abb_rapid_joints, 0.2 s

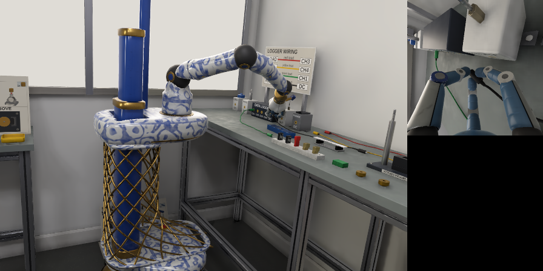R joints 64 68 65 96 -15 36 105, 607 -24 903, 36 66 -66, -32 -57 -75, 13, tips 0 -19 147, 11 2 144, -13 1 144. Torso joints 525. Base. Camera -533 -1438 1190, 45 86 -23, 89 -44 7
MoveAbsJ [64.3,68.4,65.4,96.4,-15.2,35.8,104.5], vmax, fine, tool0;
g_MoveTo 13.1;
Set_thumb [0.0,-18.9,146.6];
Set_index [11.5,2.3,143.7];
Set_middle [-13.0,0.5,144.3];
Set_torso [525.0];
Set_base [0.0,0.0,0.0];

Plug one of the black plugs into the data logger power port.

MoveAbsJ [67.6,62.9,66.8,104.5,-13.2,31.3,107.6], vmax, fine, tool0;
g_MoveTo 0.0;
Set_thumb [0.0,-18.8,146.6];
Set_index [-2.4,-0.5,136.8];
Set_middle [2.7,0.7,137.3];
